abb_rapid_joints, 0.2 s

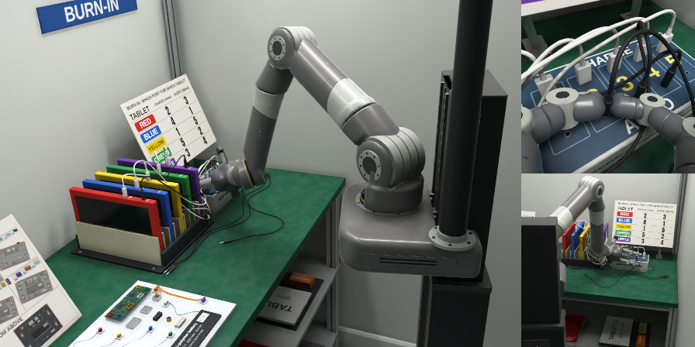R joints 45 53 11 113 31 -62 93, 616 -445 87, 63 -65 -42, -71 -70 2, 2, tips 0 -14 157, 30 107 170, 0 11 159, -30 107 170. Torso joints 784. Base. Camera 108 1139 854, 19 -89 -41, -98 -19 -6
MoveAbsJ [44.6,53.2,11.1,113.5,30.7,-62.5,92.5], vmax, fine, tool0;
g_MoveTo 2.0;
Set_thumb [0.0,-14.2,156.7];
Set_index [30.3,106.7,170.2];
Set_middle [0.0,11.1,159.1];
Set_ring [-30.3,107.1,170.1];
Set_torso [783.9];
Set_base [0.0,0.0,0.0];

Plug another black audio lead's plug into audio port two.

MoveAbsJ [44.5,54.5,11.1,112.9,30.8,-62.8,92.7], vmax, fine, tool0;
g_MoveTo 0.0;
Set_thumb [0.0,-1.5,149.3];
Set_index [30.3,98.7,174.7];
Set_middle [0.0,-10.1,145.6];
Set_ring [-30.3,99.1,174.6];
Set_base [0.1,-0.1,0.0];
